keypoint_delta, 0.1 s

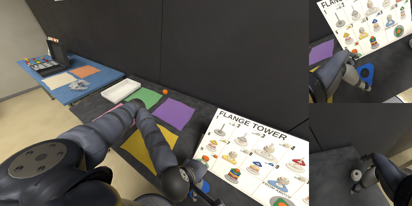R 831 501 112, -6 91 40, 99 0 15, 96, tips 16 -12 123, 24 106 124, 7 106 125, -10 41 66, -22 39 59. L 182 509 94, 28 94 -21, -62 1 -78, 71, tips 15 12 123, 15 -105 124, 6 -43 75, -10 -40 66, -22 -39 59. Base. Head 30 42. Camera 588, 0 67 74, 100 0 0

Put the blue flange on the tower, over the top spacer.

R502508502t500506501i500491501m500494500r500500500l500500500 L500507500496501496501502504t499500500i500499500m500500500r500500500l501500499 B500500500
